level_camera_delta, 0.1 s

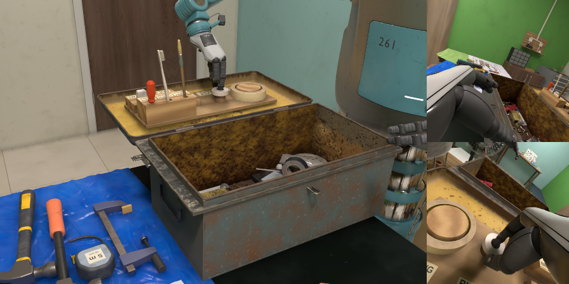R 17 383 1087, 10 99 0, 36 -4 -93, 9, tips 16 30 124, 15 64 126, 7 44 69. L 357 316 683, -60 39 70, 79 12 61, 96, tips 15 12 123, 21 -106 124, 4 -106 125. Base. Camera 1321, 1 45 89, 100 -2 0

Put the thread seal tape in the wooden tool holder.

R500494500500500500501t500500500i500500500m500500501 L500500500 B500500500
